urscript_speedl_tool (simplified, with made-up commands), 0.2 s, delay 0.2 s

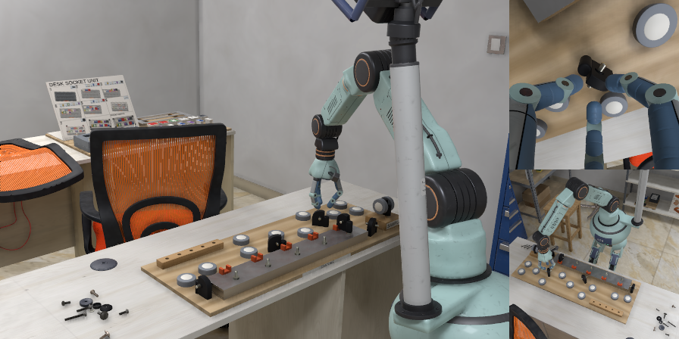R 226 658 1743, 0 100 0, -97 0 25, 28, tips 0 -22 147, 19 11 146, -19 11 146. Base. Camera 748, 0 30 95, 100 -2 0

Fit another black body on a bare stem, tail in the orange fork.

speedl(in_tool([0.000, 0.002, 0.053, 0.00, 0.00, 0.00]), a=5)
rq_move(204)
set_thumb([0.000, 0.000, 0.000])
set_index([0.000, 0.000, 0.000])
set_middle([0.000, 0.000, 0.000])
set_base([0.000, 0.000, 0.00])
